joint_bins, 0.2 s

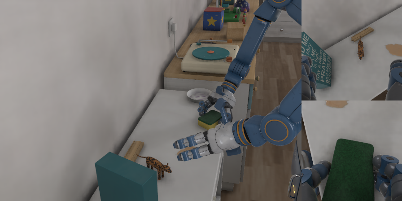R joints 25 42 0 116 73 29 -74, 473 -180 30, 37 62 -69, 90 -43 10, 60, tips 0 -42 116, 15 41 117, -15 41 117. L joints 13 9 -11 141 -52 -32 83, 455 245 205, 81 -27 -52, -43 -88 -21, 115, tips 0 72 116, 15 -71 117, -15 -71 117. Torso joints 23. Camera 356 908 681, 28 -84 -47, -95 -30 -5

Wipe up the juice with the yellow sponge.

128 128 128 128 128 128 128 120 128 130 127 128 127 127 128 127 127 128 128 128 128 128 128 128 255 128 128 128 128 128 128 128 128 128 128
